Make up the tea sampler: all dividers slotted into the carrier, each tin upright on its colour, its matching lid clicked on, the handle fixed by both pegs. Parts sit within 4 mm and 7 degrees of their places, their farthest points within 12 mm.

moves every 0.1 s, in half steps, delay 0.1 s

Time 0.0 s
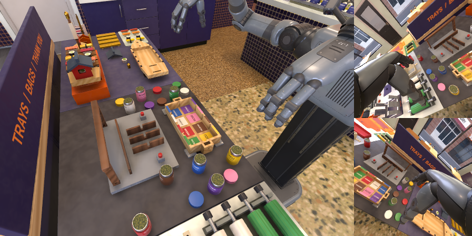C547 R515564436500600499409500458096t517487622i529606624m506607625r482607621e587574494 L560562320501600500591499542096t517513622i529394623m506393625r482393621e640543265

hold
B505500500
B518500500
B534500500
B544500500
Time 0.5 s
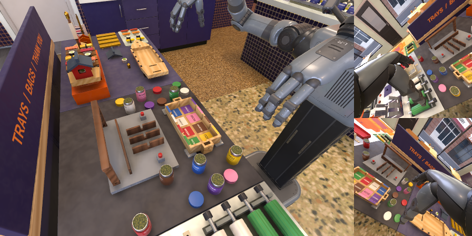C547 R507563432499600499409499458096t517487622i529606624m506607625r482607621e580574491 L553561316500600500591500542096t517513622i529394623m506393625r482393621e633543261

B544500500
B535500500
B520500500
hold
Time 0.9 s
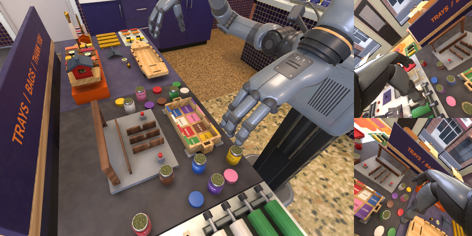C547 R492564425501600500409501458096t517487622i529606623m506607625r482607621e566574484 L537563309502600501591498542096t517513622i529394623m506393625r482393621e619543255

hold
hold
hold
hold
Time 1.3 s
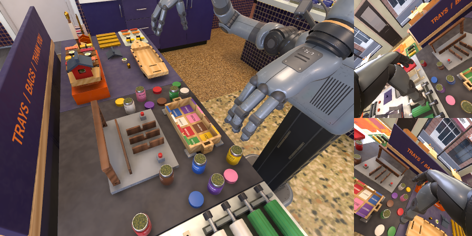C547 R495563427500600499409500458096t517487622i529606623m506607625r482607621e567574484 L540561311501600500591499542096t517513622i529394623m506393625r482393621e619543255

hold
hold
hold
hold
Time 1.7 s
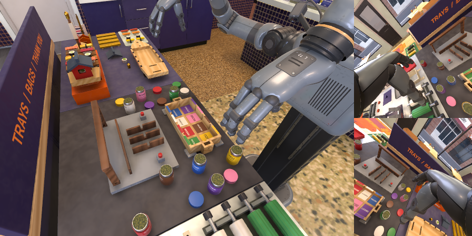C547 R495564426500600499409500458096t517487622i529606623m506607625r482607621e566574484 L540561310501600500591499542096t517513622i529394623m506393625r482393621e619543255

hold
hold
Rr501490501
Rr504458495
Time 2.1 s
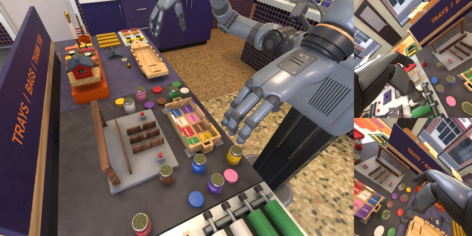C547 R494564426500600499409500458096t517487622i529606623m506607625r482605621e566574484 L540562310501600500591499542096t517513622i529394623m506393625r482393621e619543255

Rr505437468
Rr504447448
Rr501475453
hold
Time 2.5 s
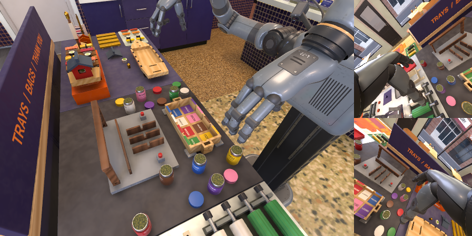C547 R494564426500600499409500458096t517487622i529606623m506607625r487540572e566574484 L540562310501600500591499542096t517513622i529394623m506393625r482393621e619543255

Rr500500492
Rr500500497
R496510491500492500500t500506502i499494501m500494500
R487530476500480500500t500511502i499489501m500488500
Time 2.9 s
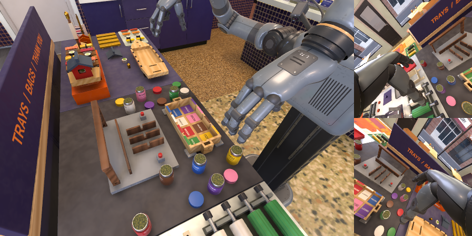C547 R494564426500600499410500456096t517488622i529605624m506606625r487540567e566574484 L540562310501600500591499542096t517513622i529394623m506393625r482393621e619543255

R478544464500472500500t500512502i499489501m500488500
R472550459500466500500t500512500i499488500m500488500
R472554457500464500500t500510500i499488500m500488500
R474554457498464502500t500509500i499489500m500488500
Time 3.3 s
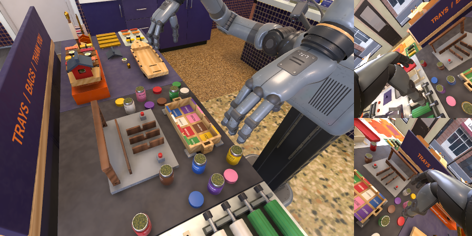C547 R488577416501600500426501433066t517504624i527586625m506588625r487540567e564574483 L540562310501600500591499542096t517513622i529394623m506393625r482393621e619543255

R474554455498464502500t500511500i499489500m500488500
R474554455498462500500t500510500i499489500m500488500
R474554455498462500500t500509500i499488500m500488500
R472554457498464500500t500509500i499495500m500493500
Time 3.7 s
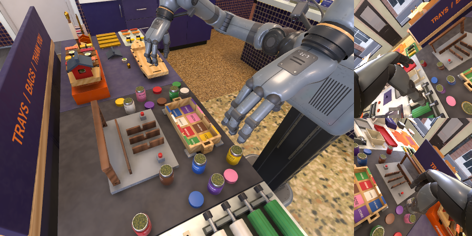C547 R483589406501600499448500415041t517516624i526573625m506573625r487540567e559574479 L540562310501600500591499542096t517513622i529394623m506393625r482393621e619543255

R472556457500464500500t500509500i499494500m500495500
R472554457500464502500t500504499i500496499m500497499
R474554457498464502500t501518495i499487497m500488496r500500498
R474554457498464500500t500503500i500499500m500498500r500499500
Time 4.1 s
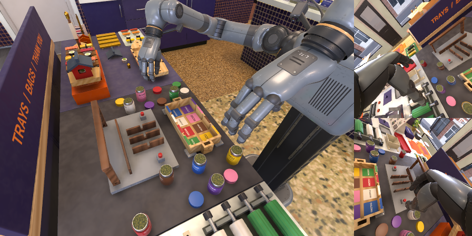C547 R477600397500600500470500405026t517524623i525567624m506568623r487540566e550580471 L540562310501600500591499542096t517513622i529394623m506393625r482393621e619543255

R474554457498464500500t501512497i500495499m500496499r500500499
R474552459500464502500t499494502i500506501m500505502r500500501
R477550460500464502500
R479548462498464500500
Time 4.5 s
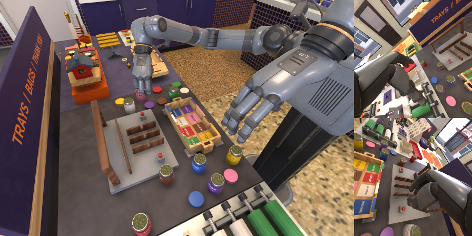C547 R471613387500600499501499400025t517526623i525568624m506568624r487540566e541587459 L540562310501600500591499542096t517513622i529394623m506393625r482393621e619543255

R480546464498464500500
R480544467500464502500
R483542471500464502500
R484538473500464502500
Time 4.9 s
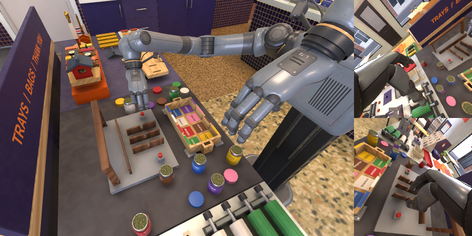C547 R467622380500600499529499404028t516525624i526569624m506569624r487540567e534589445 L540562310501600500591499542096t517513622i529394623m506393625r482393621e619543255

R483542471500472500500
R482550467500482500500
R483552469
R487546478500498502500
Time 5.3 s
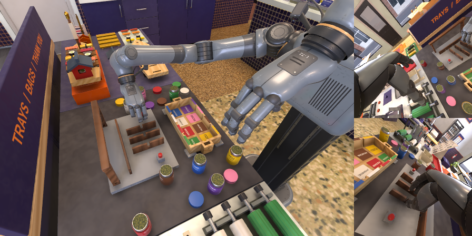C547 R463633373500600499540499408028t516525624i526569624m506569624r487540567e530590432 L540562310501600500591499542096t517513622i529394623m506393625r482393621e619543255

R493532489
R497518495
hold
R500502498
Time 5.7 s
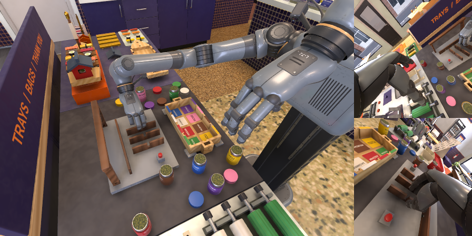C547 R463636372500600500540500408028t516525624i526569624m506569624r487540567e530591429 L540562310501600500591499542096t517513622i529394623m506393625r482393621e619543255

hold
hold
hold
R502514500t500505500i500498500m500497500
R505528497502500500500t500506500i500497500m500495500
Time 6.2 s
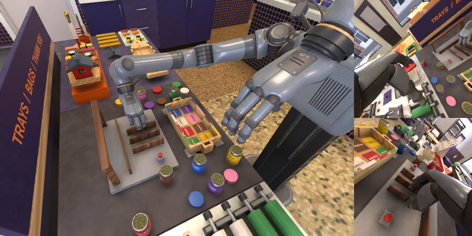C547 R463637372499600499540500408028t516525624i526569624m506569624r487540567e530591429 L540562310501600500591499542096t517513622i529394623m506393625r482393621e619543255

R503534497t500506500i500497500
R502530500t500505500i500497500m500495500
R502518500t500504500i500497500m500495500
R500506500t500504500i500497500m500495500
